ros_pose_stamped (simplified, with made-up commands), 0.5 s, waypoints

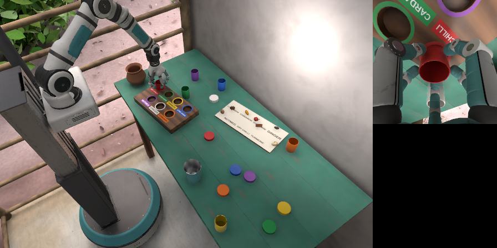R 552 190 75, 0 0 -100, 0 100 0, 55, tips 0 -36 147, 33 -11 146, 21 29 147, -21 29 147, -34 -11 146. Base. Camera 188 -1015 1123, 25 60 -76, 87 -48 -9
pose: {position: {x: 0.5524, y: 0.1905, z: 0.0752}, orientation: {x: 0.000, y: -1.000, z: 0.000, w: 0.001}}
gripper: {position: 0.0555}
thumb: {thumb_x: 0.0000, thumb_y: -0.0357, thumb_z: 0.1468}
index: {index_x: 0.0332, index_y: -0.0107, index_z: 0.1462}
middle: {middle_x: 0.0210, middle_y: 0.0285, middle_z: 0.1470}
ring: {ring_x: -0.0211, ring_y: 0.0292, ring_z: 0.1467}
little: {little_x: -0.0342, little_y: -0.0111, little_z: 0.1464}
base: {forward: 0.0000, left: 0.0000, turn_left: 0.000}

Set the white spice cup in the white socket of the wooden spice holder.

pose: {position: {x: 0.5527, y: 0.1910, z: 0.0864}, orientation: {x: 0.000, y: -1.000, z: 0.000, w: 0.000}}
gripper: {position: 0.0637}
thumb: {thumb_x: 0.0000, thumb_y: -0.0397, thumb_z: 0.1467}
index: {index_x: 0.0374, index_y: -0.0120, index_z: 0.1461}
middle: {middle_x: 0.0236, middle_y: 0.0319, middle_z: 0.1465}
ring: {ring_x: -0.0232, ring_y: 0.0324, ring_z: 0.1467}
little: {little_x: -0.0380, little_y: -0.0124, little_z: 0.1464}
